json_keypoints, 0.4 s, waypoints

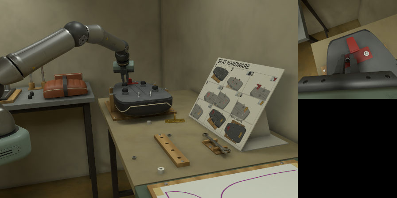R 807 154 125, 38 35 -86, 68 -73 0, 12. Base. Camera -273 -1050 418, 70 67 -25, 68 -73 -4
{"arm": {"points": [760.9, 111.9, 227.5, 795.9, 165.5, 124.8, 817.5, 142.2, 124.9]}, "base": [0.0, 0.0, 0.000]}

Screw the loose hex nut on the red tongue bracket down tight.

{"arm": {"points": [749.1, 134.6, 226.0, 804.4, 162.9, 122.8, 810.7, 143.9, 123.0]}, "base": [0.1, 0.0, 0.000]}
